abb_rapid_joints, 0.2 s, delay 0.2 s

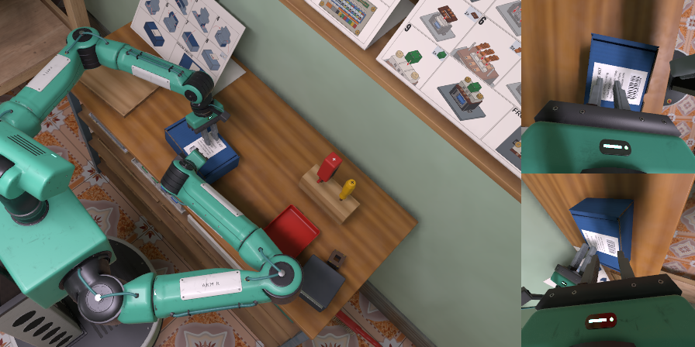R joints 101 36 -98 134 -124 67 11, 496 -29 137, 55 36 -75, -81 3 -58, 35. L joints 84 28 -79 96 93 -80 -24, 596 17 101, 1 -34 -94, -100 3 -1, 20. Torso joints 537. Base. Camera 79 -548 1446, 37 25 -89, 75 -65 13
T_ROB_R: MoveAbsJ [100.9,36.5,-97.5,133.8,-124.1,67.3,11.5], vmax, fine, tool0;
T_ROB_R: g_MoveTo 34.5;
T_ROB_L: MoveAbsJ [84.5,27.8,-79.2,96.2,93.1,-79.9,-24.1], vmax, fine, tool0;
T_ROB_L: g_MoveTo 20.4;
Set_torso [536.6];
Set_base [0.0,0.0,0.0];

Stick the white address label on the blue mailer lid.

T_ROB_R: MoveAbsJ [104.3,51.5,-93.6,128.6,-93.5,64.5,-11.9], vmax, fine, tool0;
T_ROB_R: g_MoveTo 55.6;
T_ROB_L: MoveAbsJ [83.0,30.2,-79.5,104.3,91.3,-79.0,-18.5], vmax, fine, tool0;
T_ROB_L: g_MoveTo 23.9;
Set_base [-0.1,0.0,0.0];
